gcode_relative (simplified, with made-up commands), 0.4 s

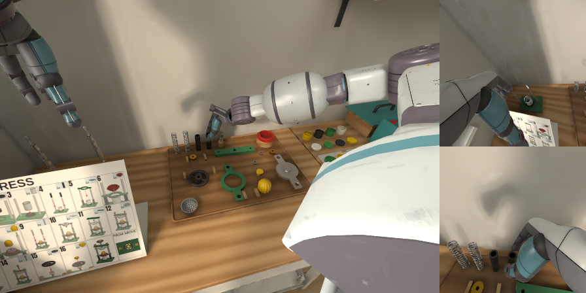R 648 -588 94, 36 30 -88, 64 -77 0, 22, tips 22 29 153, 22 87 155, 9 54 93. L 618 -133 455, 0 0 -100, -100 1 0, 119, tips 22 14 152, 30 -130 154, 6 -130 154. Base. Head -52 42. Camera 181 -66 638, 46 -59 -66, -79 -62 0

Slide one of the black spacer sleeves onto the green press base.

T1 G91 G1 X-0.4 Y0.5 Z-4.0 A0.0 B0.0 C0.0 S7.8
T1 M100 (thumb) 0.1 3.6 0.1
T1 M100 (index) 0.9 -5.0 0.2
